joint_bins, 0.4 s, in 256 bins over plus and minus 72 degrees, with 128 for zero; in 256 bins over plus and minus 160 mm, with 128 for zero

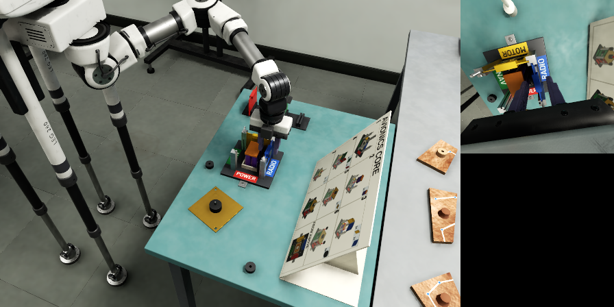R joints -57 104 99 102 78 78 -131, 743 64 93, 0 0 -100, 100 -2 0, 36. Torso joints 624. Base. Camera 915 -693 884, -25 64 -73, 93 36 -1

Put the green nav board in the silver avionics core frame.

121 132 123 126 123 133 137 83 128 128 128 128
